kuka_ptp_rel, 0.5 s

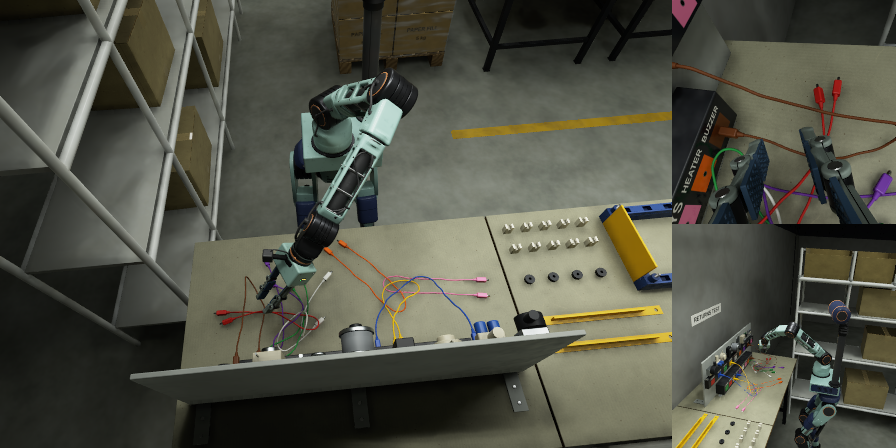R joints -35 46 -59 103 11 25 51, 590 -223 162, 27 -58 -77, -91 -41 -1, 34. Torso joints 376. Base. Camera 993 -42 1164, -53 2 -85, 9 100 -3

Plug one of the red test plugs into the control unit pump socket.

PTP_REL {A1 16.77, A2 5.23, A3 7.78, A4 -4.30, A5 2.78, A6 -6.11, A7 -4.46}
